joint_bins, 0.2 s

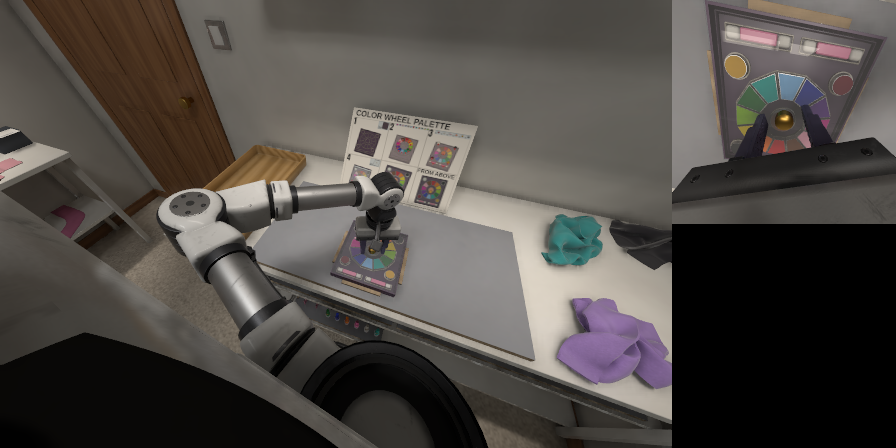R joints -78 96 96 123 88 81 106, 627 115 814, 0 0 -100, -48 88 0, 48. Torso joints 571. Base. Camera 239 36 1360, 59 30 -75, 46 -89 0

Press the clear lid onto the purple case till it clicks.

126 133 119 129 119 132 129 111 128 128 128 128
